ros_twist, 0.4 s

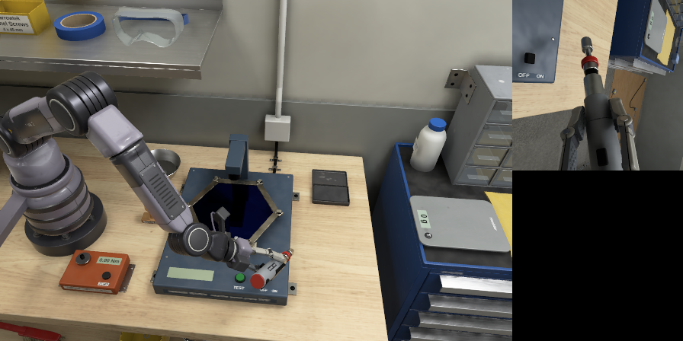R 579 -192 192, 72 24 -65, 54 39 74, 27. Camera 594 -647 887, -7 72 -69, 100 10 0

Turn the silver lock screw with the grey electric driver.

twist: {linear: {x: -0.084, y: 0.034, z: 0.044}, angular: {x: -0.89, y: -0.23, z: 1.12}}
gripper: {position: 0.000}
